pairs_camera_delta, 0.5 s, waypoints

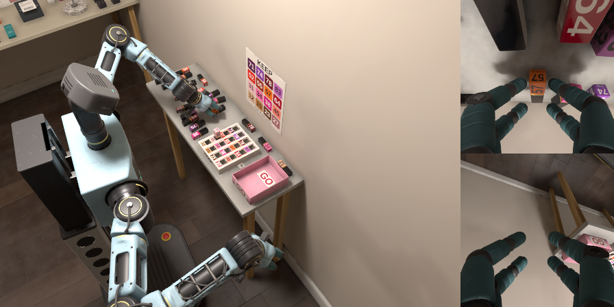R 102 278 1106, 32 25 91, -80 -45 40, 27, tips 19 -22 131, 19 21 131, -19 21 131, -19 -21 131. L -69 -194 1689, 50 21 84, -60 -61 52, 25, tips 19 21 131, 19 -21 131, -19 -21 131, -19 21 131. Base. Camera 1228, -4 -62 -78

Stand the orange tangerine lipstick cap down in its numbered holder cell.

R: position x=+0 y=+0 z=+0 grip=+1 thumb thumb_x=+0 thumb_y=+0 thumb_z=+0 index index_x=+0 index_y=+0 index_z=+0 middle middle_x=+0 middle_y=+0 middle_z=+0 ring ring_x=+0 ring_y=+0 ring_z=+0 | L: position x=+0 y=+3 z=+4 grip=-7 thumb thumb_x=+0 thumb_y=-5 thumb_z=+0 index index_x=+0 index_y=+5 index_z=+0 middle middle_x=+0 middle_y=+4 middle_z=+0 ring ring_x=+0 ring_y=-4 ring_z=+0
